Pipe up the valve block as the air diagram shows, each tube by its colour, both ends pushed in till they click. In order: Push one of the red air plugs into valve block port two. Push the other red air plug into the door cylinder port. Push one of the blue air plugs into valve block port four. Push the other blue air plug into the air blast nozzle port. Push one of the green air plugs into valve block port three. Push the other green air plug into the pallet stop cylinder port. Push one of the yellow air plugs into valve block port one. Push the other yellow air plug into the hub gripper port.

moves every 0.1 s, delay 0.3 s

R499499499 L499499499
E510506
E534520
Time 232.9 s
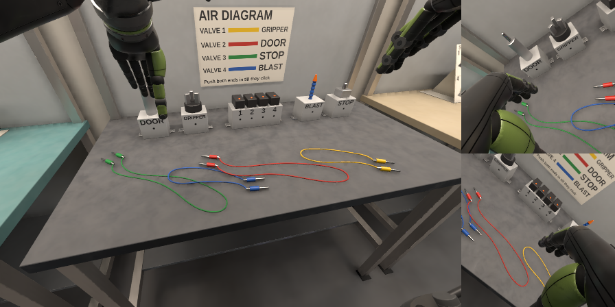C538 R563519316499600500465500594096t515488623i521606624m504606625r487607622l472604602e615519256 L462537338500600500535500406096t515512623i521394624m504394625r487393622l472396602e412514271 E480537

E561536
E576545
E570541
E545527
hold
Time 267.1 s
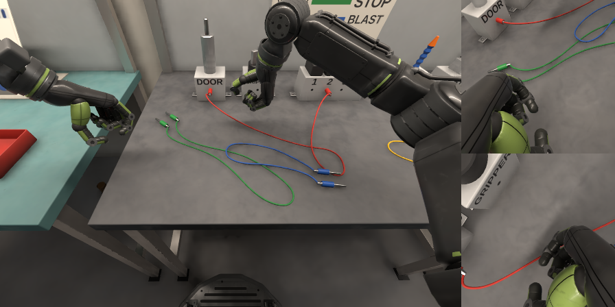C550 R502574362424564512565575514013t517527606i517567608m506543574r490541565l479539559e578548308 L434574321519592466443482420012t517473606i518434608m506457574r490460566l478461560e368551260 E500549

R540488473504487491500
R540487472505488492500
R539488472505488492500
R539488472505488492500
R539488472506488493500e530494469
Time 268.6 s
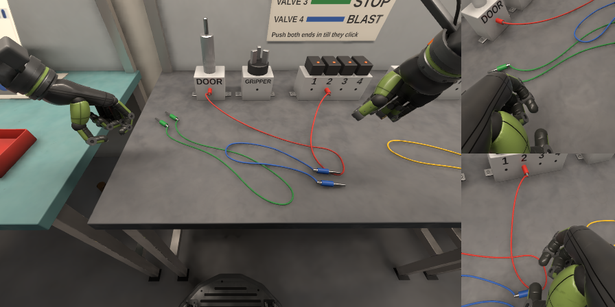C550 R557560324453588498561534571013t517527606i517567608m506543574r490540566l479539559e622543270 L434574321518592466443482420012t517473606i518434608m506457574r490460566l478461560e368551261 E500549

hold
hold
R500499500
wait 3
B500498501
B500494503
B499487506
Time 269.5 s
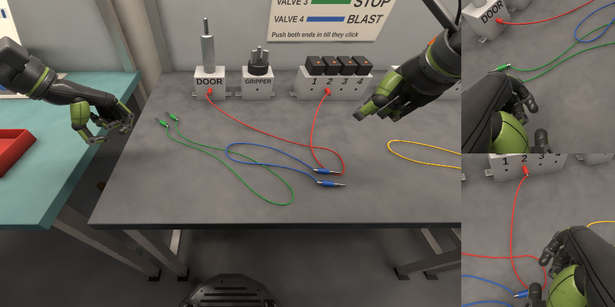C550 R557560324453588498561534571013t517527606i517567608m506543574r490540566l479539559e622543269 L434574321518592466443482420012t517473606i518434608m506457574r490460566l478461560e368551261 E500549

R502500499 B499480510
B499473513
B498467516
B498461519
B498455522
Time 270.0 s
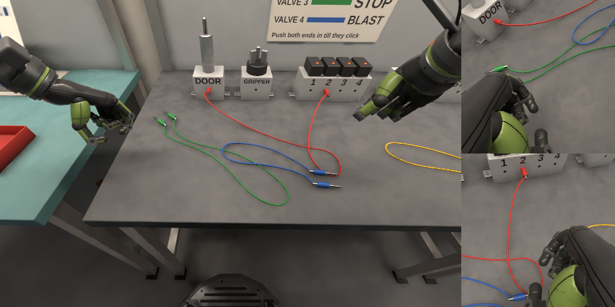C550 R558560324453588498561534571013t517527606i517567608m506543574r490540566l479539559e622544269 L434574321519592466443482420012t517473606i518434608m506457574r490460566l478461560e367551262 E500549

B498450524
B498445526
B498441528
B497437531
B497435532
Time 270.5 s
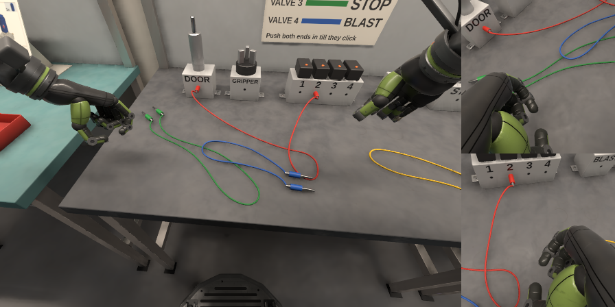C550 R557560324453588498561534571013t517527606i517567608m506543574r490540566l479539559e620544268 L434574321519592466443482420012t517473606i518434608m506457574r490460566l478461560e366551263 E500549

B498433533
B498431533
B498429534
B498428535
B498429534
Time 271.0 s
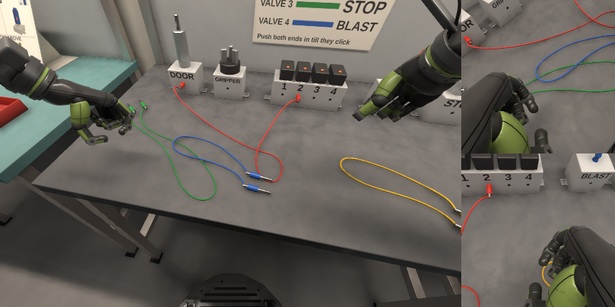C550 R557560324453588498561534571013t517527606i517567608m506543574r490540566l479539559e619544268 L434574321519592467443482420012t517473606i518434608m506457574r490460566l478461560e365551263 E500549

B497431533
B497433533
B498435532
B498438530
B498441528
